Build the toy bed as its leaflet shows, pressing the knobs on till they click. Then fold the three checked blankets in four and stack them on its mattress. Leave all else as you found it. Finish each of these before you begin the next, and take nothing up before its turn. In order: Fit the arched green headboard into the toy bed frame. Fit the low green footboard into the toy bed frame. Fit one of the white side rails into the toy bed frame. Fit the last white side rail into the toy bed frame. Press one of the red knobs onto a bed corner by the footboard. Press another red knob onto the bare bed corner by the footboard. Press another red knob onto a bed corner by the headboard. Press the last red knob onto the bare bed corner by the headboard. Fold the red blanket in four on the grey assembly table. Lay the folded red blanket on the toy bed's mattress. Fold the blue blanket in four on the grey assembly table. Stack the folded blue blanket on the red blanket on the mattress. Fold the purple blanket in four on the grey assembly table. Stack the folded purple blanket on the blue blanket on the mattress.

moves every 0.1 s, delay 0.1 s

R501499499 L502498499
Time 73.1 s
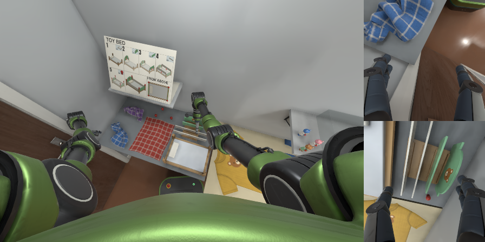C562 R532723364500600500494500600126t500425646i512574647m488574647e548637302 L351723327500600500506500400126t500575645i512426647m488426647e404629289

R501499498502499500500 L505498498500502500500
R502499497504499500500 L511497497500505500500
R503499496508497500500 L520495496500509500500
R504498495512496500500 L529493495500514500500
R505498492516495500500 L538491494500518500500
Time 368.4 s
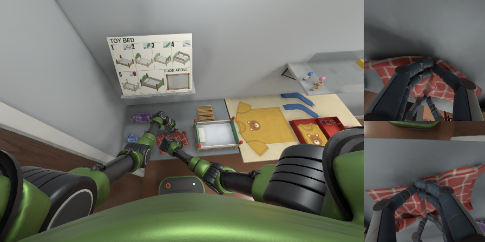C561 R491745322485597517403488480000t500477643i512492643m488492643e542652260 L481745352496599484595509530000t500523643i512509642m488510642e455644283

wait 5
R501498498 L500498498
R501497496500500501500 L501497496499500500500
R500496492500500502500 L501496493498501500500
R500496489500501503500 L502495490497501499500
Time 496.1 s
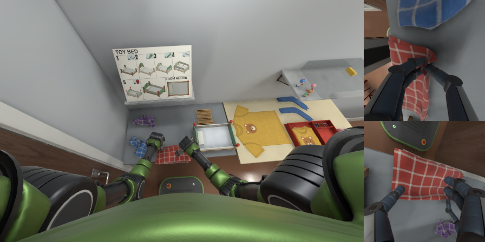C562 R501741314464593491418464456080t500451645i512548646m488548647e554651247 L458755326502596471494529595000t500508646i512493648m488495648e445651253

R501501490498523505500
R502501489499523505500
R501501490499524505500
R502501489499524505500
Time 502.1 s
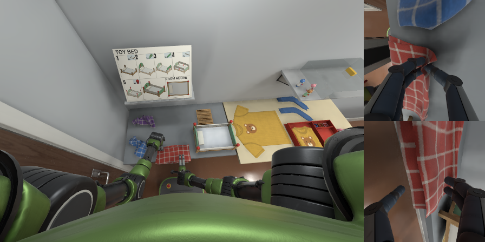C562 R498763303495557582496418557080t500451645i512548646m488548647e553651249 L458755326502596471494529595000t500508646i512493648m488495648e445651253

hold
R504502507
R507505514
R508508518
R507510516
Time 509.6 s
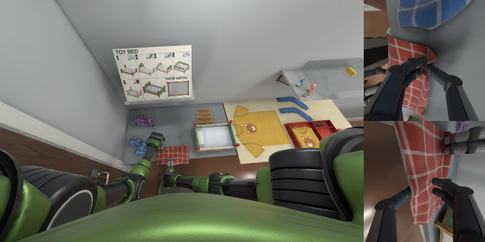C562 R478758300495557582496418557028t500477645i512522647m488522647e539650252 L458755326502596471494529595000t500508646i512493648m488495648e445651253

R501503497t500505500i500495500m500495500 L500499500t500526499i500474499m500473499
R501503496t500505500i500495500m500495500 L500498501t500529500i500471499m500470500
R501503496t500505500i500495500m500495500 Lt500520500i500480500m500480500
R501503496t500505500i500495500m500495500 L501497501t500508500i500491500
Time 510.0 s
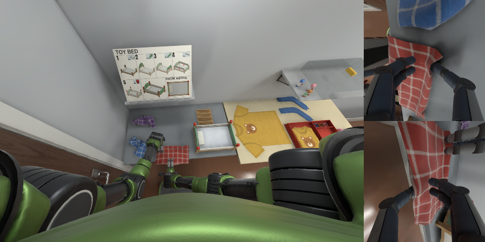C562 R478759299495557582496418557016t500483645i512516647m488516647e538650252 L458755326502596471494529595044t500531646i512470647m488470647e445651253

R500503497t500505500i500495500m500495500 L501497501i500498500
R500503497t500505500i500495500m500495500 L501495501501500501500
R500503497t500505500i500495500m500495500 L502491501
Rt500505500i500495500m500495500 L503486501502500501500
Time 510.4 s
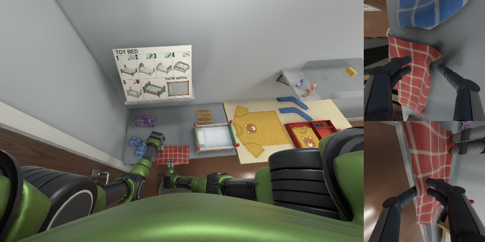C562 R478760298495557582496418557005t500489645i512511647m488511647e537650252 L458754327502596471494529596053t500536646i512466647m488465647e445651253

R500502498t500505500i500494500m500495500 L507483501503500500500
R501501498t500505500i500494500m500494500 L513484502504500500500
Rt500506499i500493499m500494499 L520487502
Rt500508499i500497498m500492499 L526490503503500500500
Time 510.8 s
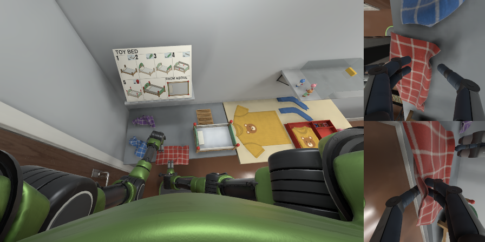C562 R478761298495557582496418557001t500491647i512509648m488508648e536650252 L460749328502597474494526596053t500536646i512466647m488465647e445651250

Rt500507497i500493497m500494498 L529493503503500500500
Rt500513494i500487495m500489495 L530496503503500500500
Rt500518490i500483493m500484492 L529498503
Rt500519490i500482493m500483492 L527501502502500500500
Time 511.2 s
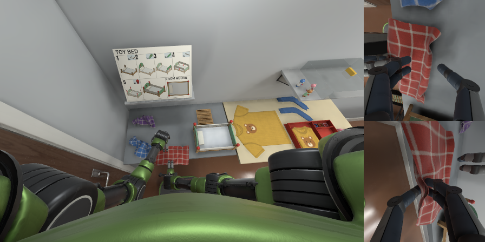C562 R478761298495557582496418557000t500493647i512509648m488507648e536650252 L468747329501597477494523597053t500536646i512466647m488465647e446651250

Ri500482492 L524502501502500500500
L519503500
L514502500
L509501501
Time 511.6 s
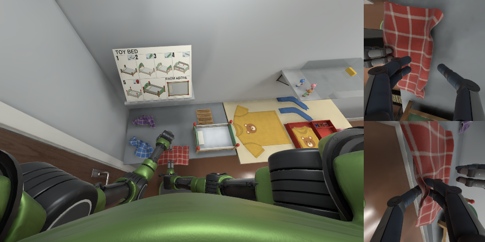C562 R478761298495557582497418557000t500493647i512509648m488507648e536650252 L475748329501598479494521597053t500536646i512466647m488465647e447651252

hold
hold
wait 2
L501504498
L502508497
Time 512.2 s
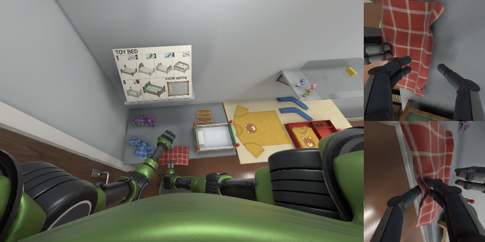C562 R478761298495557582497418557000t500493647i512509648m488507648e536650252 L477748330501598479494521598053t500536646i512466647m488465647e448651254

L503514495
L503518494
L503518494
L502515495
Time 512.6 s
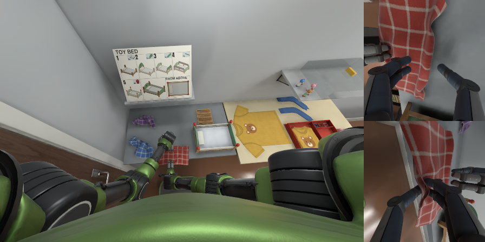C562 R478761298495557582497418557000t500493647i512509648m488507648e536650252 L478752329501598479494521597053t500536646i512466647m488465647e449650255

L501509497
hold
hold
hold
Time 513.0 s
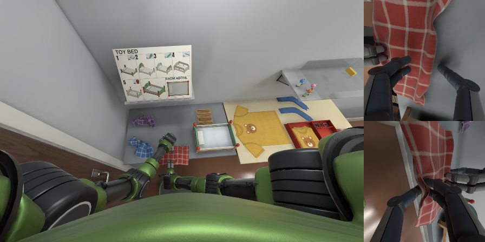C562 R478761298495557582497418557000t500493647i512509648m488507648e536650252 L478756328501598479494521598053t500536646i512466647m488465647e449650256

hold
Lt500495500i500505500m500505500
L500501498499500500500
Lt500495500i500505500m500505500
L500501498498500500500t500495500i500505500m500505500
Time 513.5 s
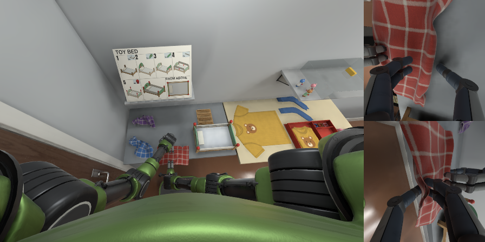C562 R478761298495557582497418557000t500493647i512509648m488507648e536650252 L478756328501598479494521598046t500532646i512469647m488469647e449650256

Lt500495500i500505500m500505500
L500501497498500500500t500495500i500505500m500505500
L500501497498500500500t500495500i500505500m500505500
L501501497497500500500t500495500i500505500m500505500
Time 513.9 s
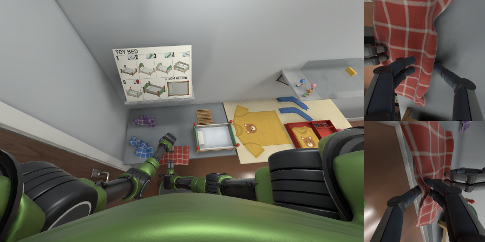C562 R478761298495557582497418557000t500493647i512509648m488507648e536650252 L478756328501597477494523597036t500528646i512475647m488474647e450650257

L500501497t500495500i500505500m500505500
L500501497t500495500i500505500m500505500
L500501497498500500500t500495500i500505500m500505500
L500501497t500495500i500505500m500505500
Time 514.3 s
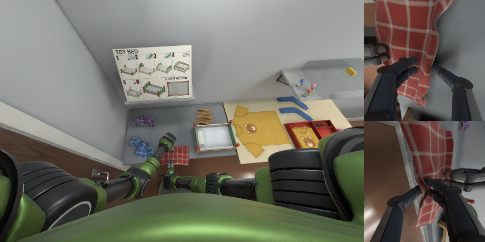C562 R478761298495557582497418557000t500493647i512509648m488507648e536650252 L478756327501597475494525597026t500523646i512480647m488480647e450650258

L501501499t500495500i500506500m500505500
L500501501t500495500i500506500m500505500
L500501502t500495500i500506500m500505500
L500500503t500495500i500506500m500505500
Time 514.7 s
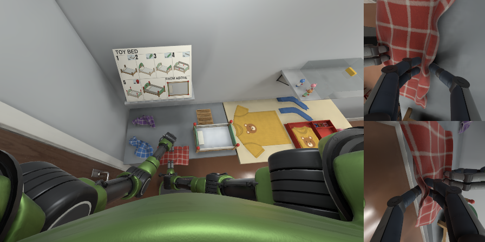C562 R478761298495557582497418557000t500493647i512509648m488507648e536650252 L478757327501597474494526596014t500517645i512486647m488485647e450650258

L500500503t500495500i500506500m500505500
L500500503t500495500i500506500m500505500
Lt500495500i500506500m500505500
Lt500495500i500506500m500505500
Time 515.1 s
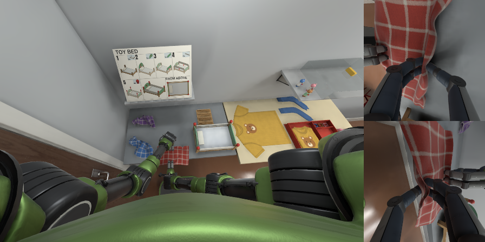C562 R478761298495557582497418557000t500493647i512509648m488507648e536650252 L478757328501597474494526596003t500511646i512492647m488490647e451650260

Lt500494500i500507499m500506500
Lt500494499i500508498m500507499
Lt500498499i500505498m500508499
Lt500493497i500509496m500507497
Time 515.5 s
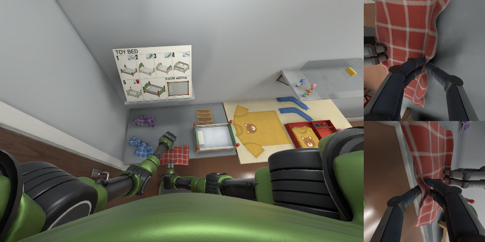C562 R478761298495557582497418557000t500493647i512509648m488507648e536650252 L478757328501597474494526596001t500510647i512493649m488492649e451649260

Lt500487494i500513494m500512494
Lt500481491i500517492m500516492
Lt500480490i500518491m500516492
hold
hold
Lt500482491
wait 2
R501497500 L500495501
R501491500 L500490502
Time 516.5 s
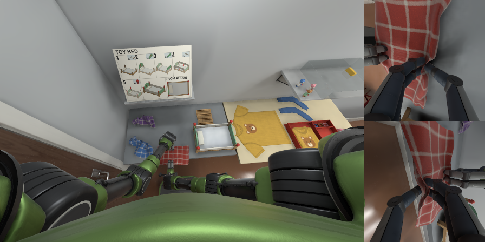C562 R478761298495557582497418557000t500493646i512509648m488507648e536650252 L478757328501596474494526596000t500508646i512494648m488493648e451649260

R501483500 L500482503
R501475500 L500475503501500499500i500517492
R502468499500500501500 L499469503
R501463499500499501500 L499464502501500498500
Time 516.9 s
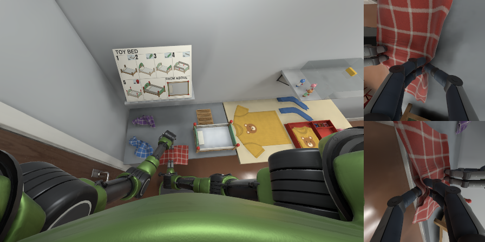C562 R478756298495557582496418557000t500494646i512507648m488506648e541651251 L478752329502597474494526596000t500508646i512495648m488493648e450650258

R502460499500498502500 L499462502
R502459500 L499460503500500498500
R502459500500498502500 L499460503500500498500
R502459500500498502500 L499460503500500498500
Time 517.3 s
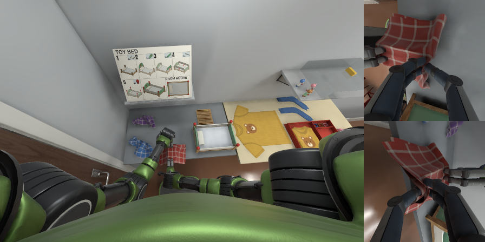C562 R478744299492558581497418558000t500494646i512507648m488506648e552651249 L477741329503597474494526596000t500508646i512495648m488493648e447651252

R502459500501498502500 L499460503501500498500
R502459500501498502500 L499460503501500497500
R501458501501498503500 L499460503
R501458501501498503500 L499460503500500497500
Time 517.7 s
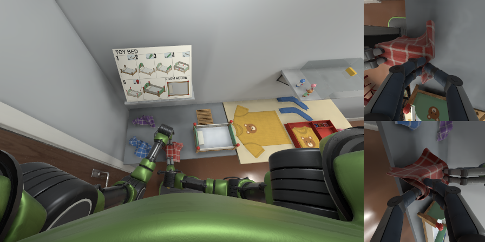C562 R478732299489557581497418557000t500494646i512507648m488506648e560651247 L477729330506597474495526596000t500508646i512495648m488493648e446651249

R501459502501498503500 L499460504
R501459502501497503500 L500460504500500497500
R501459502 L499460504
R501459502501497502500 L500460504501500497500
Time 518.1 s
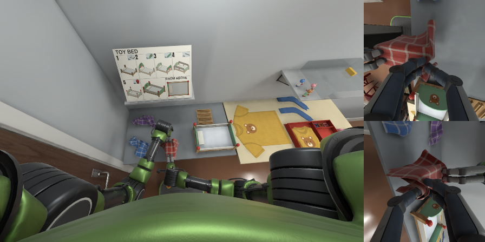C562 R479720300485556581498418557000t500494646i512507648m488506648e566650246 L477718331508596474496526596000t500508646i512495648m488493648e445651247

R501459501501497503500 L499460504
R501459501 L499460503501500497500
R501459501501498503500 L499460503
R501459501501498503500 L499460503500500497500
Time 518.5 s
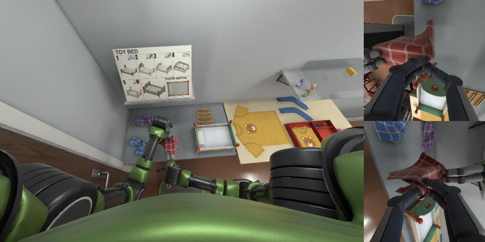C562 R479707301482556581499417556000t500494646i512507648m488506648e571650244 L477706332511596475496526597000t500508646i512495648m488493648e445651247

R501459501501498503500 L499460503
R501459501501498502500 L499460503500500498500
R501462500500498502500 L500463503501500498500
R500467500500498502500 L500468502
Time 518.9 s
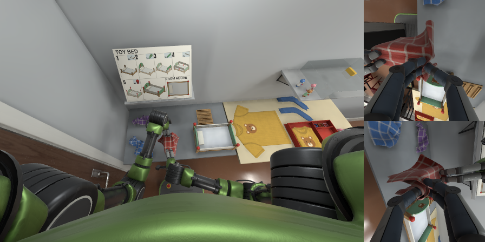C562 R479695302478555581500417556000t500494646i512507648m488506648e574649243 L476694333513596475497526597000t500508646i512495648m488493648e445651248

R500474500 L499474501
R500480499501499501500 L499480501500500499500
R500487499
L500492501
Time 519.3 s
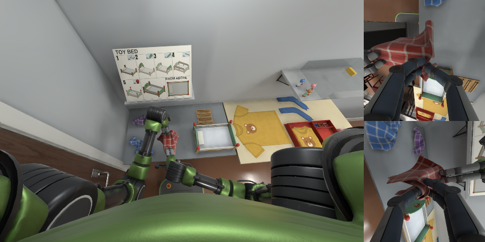C562 R479687303476554581501417556000t500494646i512507648m488506648e574649243 L476687333514596475497526597000t500508646i512495648m488493648e445651250

hold
hold
hold
hold
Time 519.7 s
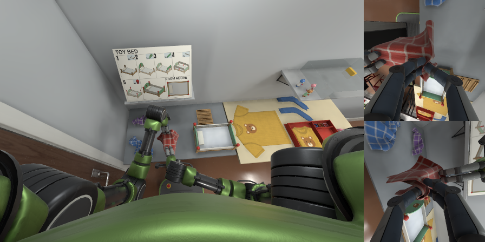C562 R479686303476554581501417555000t500494646i512507648m488506648e574649242 L476686333515596474497526596000t500508646i512495648m488493648e446651251

hold
hold
hold
B501497500
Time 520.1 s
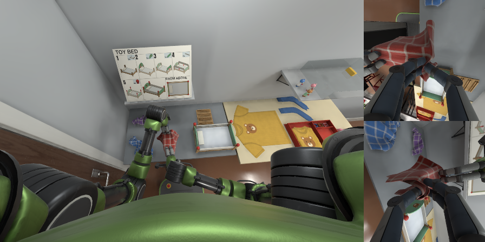C562 R479686303476554581501417555000t500494646i512507648m488506648e574649243 L476686333515596474497526596000t500508646i512495648m488493648e446651251

B503490500
B507478500
B511466500
B515455500
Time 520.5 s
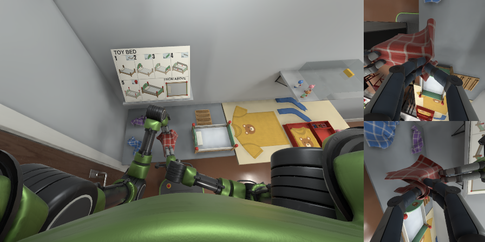C562 R481686304476554581500417555000t500494646i512507648m488506648e577649243 L479685334515596475497526597000t500508646i512495648m488493648e448651252

B518447500
B520440500
L501500501 B521437499
B521435499
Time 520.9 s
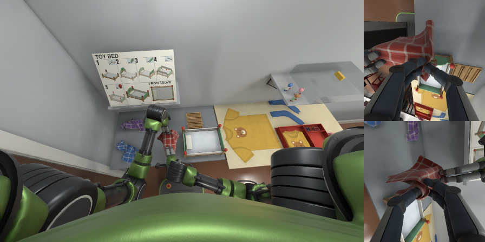C562 R483690306477554581501417555000t500494646i512507648m488506648e575652244 L481689337514596474498526596000t500508646i512495648m488493648e446655253

B521436500
B520439500
B519445500
B516453500
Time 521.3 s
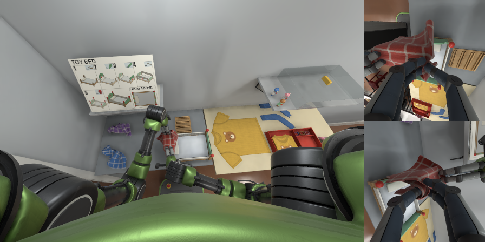C562 R480688307476554581501417555000t500494646i512507648m488506648e572651246 L477688337515596474497526596000t500508646i512495648m488493648e443653253

B513462500
B509473500
L496499498501500499500 B505484500
R496499496
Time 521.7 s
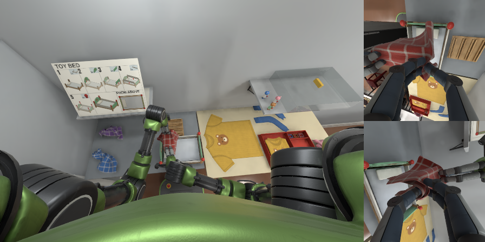C561 R482692310476554581501417556000t500494646i512507648m488506648e575654248 L479691340514596474497526596000t500508646i512495648m488493648e446657256

hold
hold
L500499501
hold
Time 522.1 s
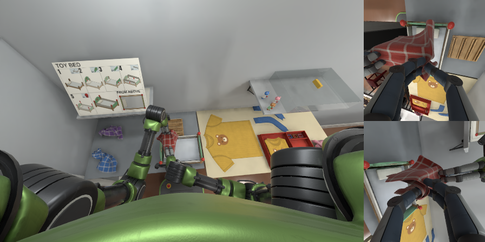C562 R481690302476554581500417555000t500494646i512507648m488506648e577652242 L478689332515596475497526597000t500508646i512495648m488493648e448655249

hold
hold
hold
hold
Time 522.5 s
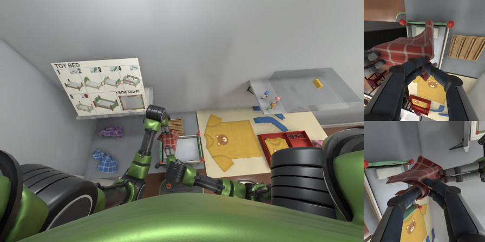C561 R482692310476554581501417555000t500494646i512507648m488506648e577654249 L480691340515596474498526597000t500508646i512495648m488493648e448657257

hold
hold
hold
hold
